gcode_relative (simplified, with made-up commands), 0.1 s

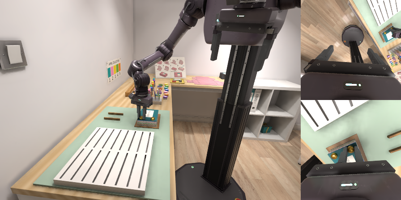R 386 -278 66, 0 -1 -100, 42 -91 1, 22. L 397 162 421, -15 -10 -98, -1 -99 10, 110. Base. Camera 839 348 465, -59 -72 -36, -78 63 3

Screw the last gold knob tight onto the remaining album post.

T1 G91 G1 X0.7 Y0.6 Z0.0 A0.3 B-0.4 C-11.5 S0.0
